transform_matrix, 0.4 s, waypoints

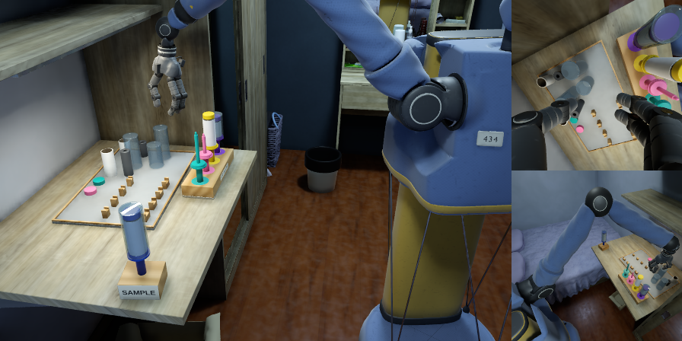R -258 -1001 1114, 3 -13 -99, 62 78 -9, 65, tips 0 -45 176, 15 43 178, -15 43 178. Base. Camera 1242 -714 1658, -88 1 -48, 3 100 -2
matrix: -0.781 0.624 0.025 -0.258 0.616 0.776 -0.133 -1.001 -0.102 -0.088 -0.991 1.114; gripper: 0.065; thumb: 0.000 -0.045 0.176; index: 0.015 0.043 0.178; middle: -0.015 0.043 0.178
base: 0.000 0.000 0.000

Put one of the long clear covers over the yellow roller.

matrix: -0.457 0.889 0.045 -0.271 0.857 0.453 -0.245 -1.078 -0.238 -0.073 -0.969 1.074; gripper: 0.066; index: 0.015 0.044 0.178
